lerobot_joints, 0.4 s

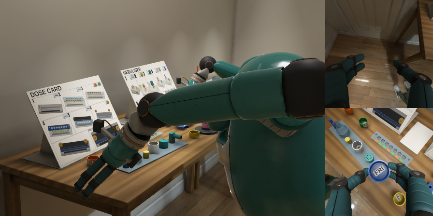R joints -29 57 52 125 84 -78 74, 289 -506 142, 50 14 -85, 31 -95 2, 38, tips 0 -28 145, 12 27 146, -12 27 146. L joints 45 112 -40 130 -97 37 -60, 451 342 203, 58 -21 -79, -34 -94 0, 65, tips 0 42 146, 12 -40 147, -12 -40 147. Torso joints 465. Base. Camera 257 1186 602, 5 -97 -25, -100 -6 3
{"right_j1.pos": -29.2, "right_j2.pos": 57.1, "right_j3.pos": 51.9, "right_j4.pos": 125.2, "right_j5.pos": 84.4, "right_j6.pos": -77.6, "right_j7.pos": 73.8, "right_grip.pos": 30, "right_thumb_x.pos": 0.0, "right_thumb_y.pos": -28.0, "right_thumb_z.pos": 144.5, "right_index_x.pos": 11.5, "right_index_y.pos": 26.9, "right_index_z.pos": 146.2, "right_middle_x.pos": -11.5, "right_middle_y.pos": 27.1, "right_middle_z.pos": 146.0, "left_j1.pos": 45.4, "left_j2.pos": 111.5, "left_j3.pos": -39.5, "left_j4.pos": 129.7, "left_j5.pos": -96.7, "left_j6.pos": 37.1, "left_j7.pos": -60.2, "left_grip.pos": 52, "left_thumb_x.pos": 0.0, "left_thumb_y.pos": 41.8, "left_thumb_z.pos": 145.8, "left_index_x.pos": 11.5, "left_index_y.pos": -40.4, "left_index_z.pos": 146.6, "left_middle_x.pos": -11.5, "left_middle_y.pos": -40.4, "left_middle_z.pos": 146.5, "t1.pos": 465.5, "forward.pos": 0.0, "left.pos": 0.0, "turn_left.pos": 0.0}

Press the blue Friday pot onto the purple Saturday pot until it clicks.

{"right_j1.pos": -34.2, "right_j2.pos": 51.0, "right_j3.pos": 56.7, "right_j4.pos": 128.4, "right_j5.pos": 76.7, "right_j6.pos": -77.7, "right_j7.pos": 86.3, "right_grip.pos": 18, "right_thumb_x.pos": 0.0, "right_thumb_y.pos": -0.1, "right_thumb_z.pos": 133.4, "right_index_x.pos": 11.5, "right_index_y.pos": 3.9, "right_index_z.pos": 139.1, "right_middle_x.pos": -11.5, "right_middle_y.pos": 4.1, "right_middle_z.pos": 138.9, "left_j1.pos": 45.4, "left_j2.pos": 111.5, "left_j3.pos": -39.5, "left_j4.pos": 129.7, "left_j5.pos": -96.8, "left_j6.pos": 37.1, "left_j7.pos": -60.2, "left_grip.pos": 52, "left_thumb_x.pos": 0.0, "left_thumb_y.pos": 41.7, "left_thumb_z.pos": 145.8, "left_index_x.pos": 11.5, "left_index_y.pos": -41.5, "left_index_z.pos": 146.6, "left_middle_x.pos": -11.5, "left_middle_y.pos": -40.8, "left_middle_z.pos": 146.6, "t1.pos": 465.5, "forward.pos": 0.0, "left.pos": 0.1, "turn_left.pos": 0.0}
